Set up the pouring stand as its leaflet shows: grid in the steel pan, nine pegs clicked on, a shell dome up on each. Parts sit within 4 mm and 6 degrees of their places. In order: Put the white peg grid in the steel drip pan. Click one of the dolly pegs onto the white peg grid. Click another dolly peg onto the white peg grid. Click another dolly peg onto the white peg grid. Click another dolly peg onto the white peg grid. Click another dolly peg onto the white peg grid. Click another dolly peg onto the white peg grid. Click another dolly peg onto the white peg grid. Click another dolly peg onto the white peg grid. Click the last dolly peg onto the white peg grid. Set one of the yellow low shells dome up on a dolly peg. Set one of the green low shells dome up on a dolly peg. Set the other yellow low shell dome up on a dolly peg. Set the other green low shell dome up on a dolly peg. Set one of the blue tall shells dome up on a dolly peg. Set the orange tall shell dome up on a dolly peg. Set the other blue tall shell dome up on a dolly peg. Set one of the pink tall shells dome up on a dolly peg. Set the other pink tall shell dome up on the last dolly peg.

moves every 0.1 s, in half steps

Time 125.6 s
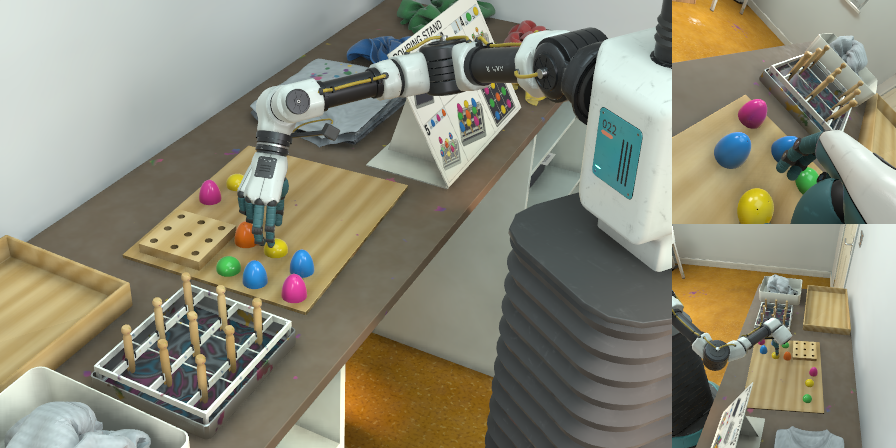C533 R471739607500600499476499403053t515513624i523580625m506580625r490540566l479539559e550676649

R510518506
R504502501
hold
hold
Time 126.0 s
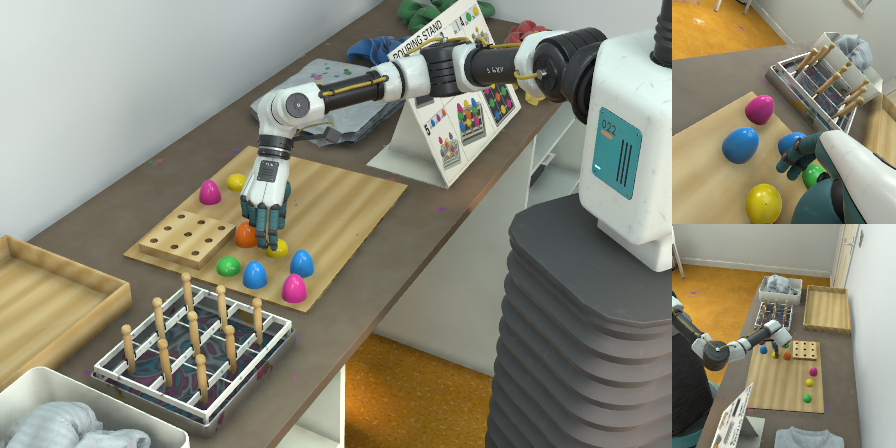C533 R472740607500600500477500403053t515513624i523580625m506580625r490540566l479539559e551676649

hold
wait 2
R500496498
hold
hold
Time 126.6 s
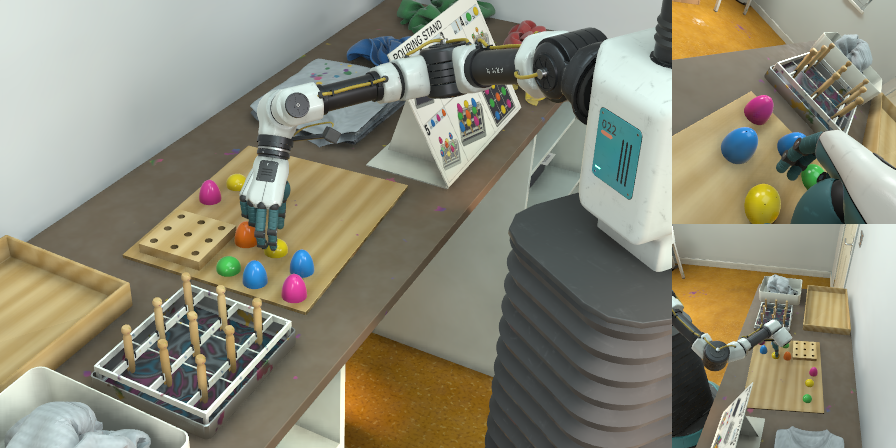C533 R471740607500600500477500403053t515513624i523580625m506580625r490540566l479539559e551677649

hold
R502512500
R500526500
R502532498
R502528498
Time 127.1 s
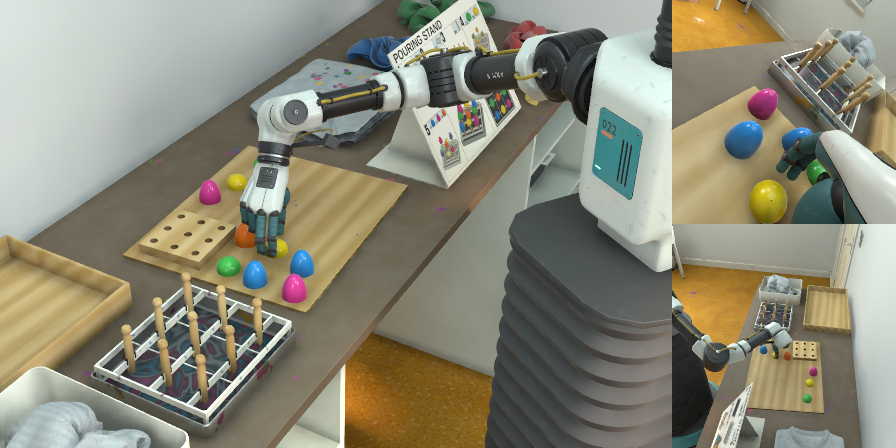C533 R471744607500600500477500403053t515513624i523580625m506580625r490540566l479539559e551682646

R502518498
hold
hold
hold
Rt500505500i500495500m500495500
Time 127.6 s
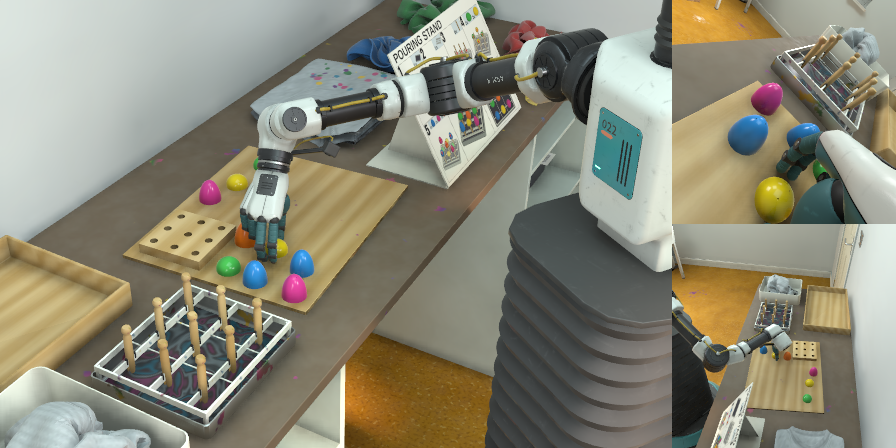C533 R471747607500600500477500403053t515513624i523580625m506580625r490540566l479539559e551684645

hold
Rt500505500i500495500
Rt500504500i500495500m500496500
Rt500504500i500495500m500496500
